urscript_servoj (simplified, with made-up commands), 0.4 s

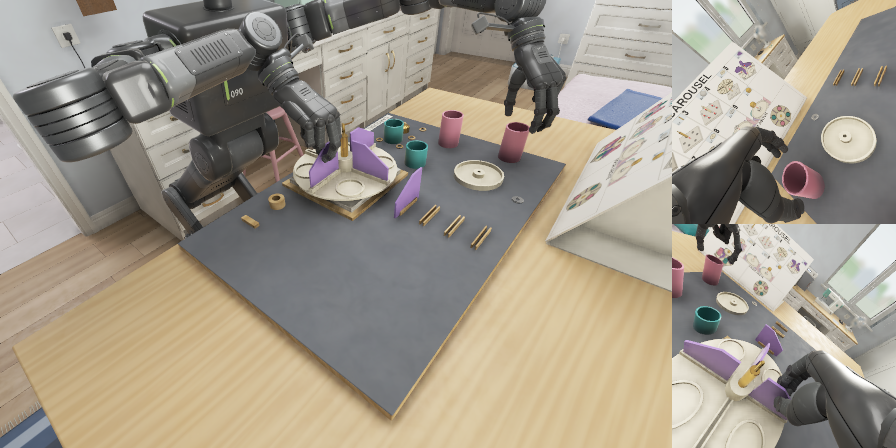R joints 105 40 -84 134 -119 92 -90, 414 -61 992, 8 2 -100, 100 5 8, 0, tips 15 40 124, 24 54 125, 6 54 125, -10 42 56, -22 41 51. L joints 116 40 -111 65 112 -54 -10, 661 288 993, 0 0 -100, -86 50 0, 67, tips 15 -6 124, 23 -88 125, 6 -88 125, -10 -40 66, -21 -39 60. Torso joints 230. Base. Camera 839 -500 1341, -51 55 -66, 76 65 -5
right: servoj([1.8245, 0.6984, -1.4655, 2.3382, -2.0745, 1.6078, -1.5642])
right: rq_move(255)
right: set_thumb([0.015, 0.040, 0.124])
right: set_index([0.024, 0.054, 0.125])
right: set_middle([0.006, 0.054, 0.125])
right: set_ring([-0.010, 0.042, 0.056])
right: set_little([-0.022, 0.041, 0.051])
left: servoj([2.0236, 0.6954, -1.9370, 1.1327, 1.9508, -0.9347, -0.1740])
left: rq_move(77)
left: set_thumb([0.015, -0.006, 0.124])
left: set_index([0.023, -0.088, 0.125])
left: set_middle([0.006, -0.088, 0.125])
left: set_ring([-0.010, -0.040, 0.066])
left: set_little([-0.021, -0.039, 0.060])
set_torso([0.230])
set_base([0.000, 0.000, 0.0000])

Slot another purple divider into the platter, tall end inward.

right: servoj([1.8140, 0.6973, -1.4786, 2.3418, -2.0951, 1.6051, -1.5579])
right: set_thumb([0.016, 0.053, 0.119])
right: set_index([0.022, 0.048, 0.122])
right: set_middle([0.006, 0.048, 0.122])
right: set_ring([-0.011, 0.043, 0.056])
right: set_little([-0.021, 0.041, 0.051])
left: set_little([-0.021, -0.039, 0.059])
set_base([0.000, 0.000, -0.0005])
